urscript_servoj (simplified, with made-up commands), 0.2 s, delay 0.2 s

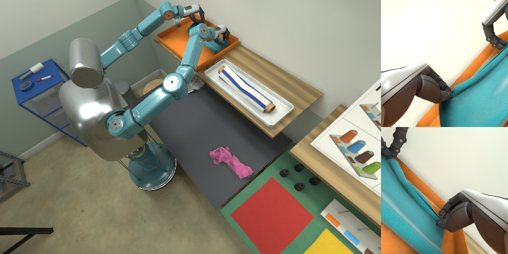R joints 112 12 -85 45 61 -56 38, 766 -130 428, 37 1 -93, 93 3 37, 9, tips 15 35 124, 21 60 125, 4 59 125. L joints 104 5 -58 37 50 -47 16, 786 74 455, 51 -14 -85, -82 24 -53, 0, tips 14 -37 125, 18 -50 125, 4 -48 126. Torso joints 294. Base. Camera 146 -798 1073, 21 47 -86, 79 -60 -13
right: servoj([1.9602, 0.2139, -1.4782, 0.7850, 1.0638, -0.9803, 0.6621])
right: rq_move(232)
right: set_thumb([0.015, 0.035, 0.124])
right: set_index([0.021, 0.060, 0.125])
right: set_middle([0.004, 0.059, 0.125])
left: servoj([1.8189, 0.0861, -1.0110, 0.6494, 0.8732, -0.8279, 0.2797])
left: rq_move(255)
left: set_thumb([0.014, -0.037, 0.125])
left: set_index([0.018, -0.050, 0.125])
left: set_middle([0.004, -0.048, 0.126])
set_torso([0.294])
set_base([0.000, 0.000, 0.0000])

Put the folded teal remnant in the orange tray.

right: servoj([1.9710, 0.1363, -1.4442, 0.6175, 1.1473, -1.0268, 0.5231])
right: rq_move(255)
right: set_thumb([0.016, 0.047, 0.119])
right: set_index([0.020, 0.051, 0.122])
right: set_middle([0.004, 0.053, 0.124])
left: rq_move(254)
left: set_thumb([0.017, -0.060, 0.116])
left: set_index([0.020, -0.035, 0.119])
left: set_middle([0.005, -0.039, 0.122])
